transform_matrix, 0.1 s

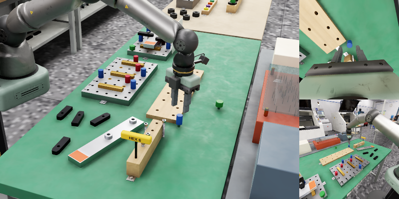R 224 -646 904, 0 0 -100, -17 -98 0, 43. Base. Camera -693 -1235 1547, 68 53 -50, 63 -78 3
matrix: 0.985 -0.173 -0.003 0.224 -0.173 -0.985 0.004 -0.646 -0.003 -0.004 -1.000 0.904; gripper: 0.043
base: 0.000 0.000 0.000

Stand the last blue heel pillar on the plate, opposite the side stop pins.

matrix: 0.985 -0.173 -0.001 0.224 -0.173 -0.985 -0.002 -0.647 0.000 0.002 -1.000 0.896
